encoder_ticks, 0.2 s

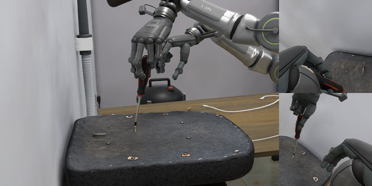R joints 48 12 81 48 -67 -18, 828 -82 374, 27 41 -87, 70 54 47, 44, tips 18 24 148, 28 86 149, 8 86 149, -12 48 79, -26 47 71. L joints 77 1 41 -29 -104 74, 874 168 421, 8 6 -99, -40 -91 -9, 20, tips 16 -36 147, 29 -73 149, 8 -75 149, -12 -51 66, -26 -50 60. Torso joints 480. Camera 677 1450 672, 16 -96 -23, -99 -15 -4
2591,2184,2966,2593,1282,1842,44,18,24,148,28,86,149,8,86,149,-12,48,79,-26,47,71,2929,2063,2520,1714,862,2894,20,16,-36,147,29,-73,149,8,-75,149,-12,-51,66,-26,-50,60,480

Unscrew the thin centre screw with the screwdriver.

2592,2184,2964,2594,1282,1841,44,18,24,148,28,86,149,8,87,148,-12,48,78,-25,47,71,2992,2058,2370,1723,870,3019,5,24,-62,138,26,-62,145,7,-61,143,-13,-51,67,-26,-50,60,480
